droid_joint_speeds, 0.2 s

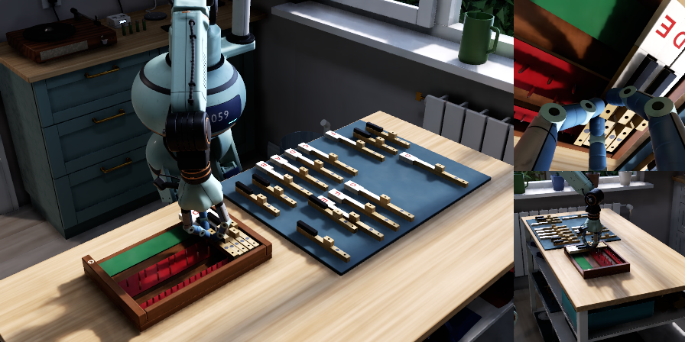R joints 38 57 71 11 51 -133, 479 -359 61, 0 11 -99, 4 99 11, 10, tips 0 -2 144, 17 6 146, -17 7 146. Torso joints 307. Base. Camera 1322 -957 837, -64 56 -52, 66 75 -1

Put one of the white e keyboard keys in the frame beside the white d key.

[0.00, 0.00, 0.00, 0.00, 0.00, 0.00, 0.90, 0.000, -0.016, -0.001, 0.029, 0.010, 0.004, -0.029, 0.010, 0.004, 0.000, 0.000, 0.000, 0.00]
